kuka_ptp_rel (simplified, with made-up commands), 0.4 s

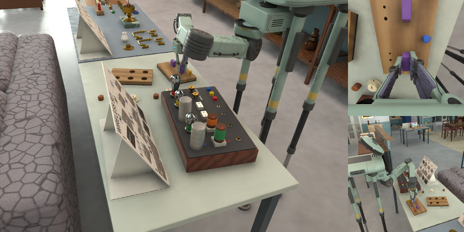R joints -31 106 82 140 74 83 -24, 456 -203 58, 0 0 -100, -100 -8 0, 15. Torso joints 616. Base. Camera 960 1015 727, -29 -75 -60, -94 34 3

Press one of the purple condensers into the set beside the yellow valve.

PTP_REL {A1 -8.15, A2 1.57, A3 -13.62, A4 -1.57, A5 -11.01, A6 7.44, A7 6.97}
GRIP(7.1)
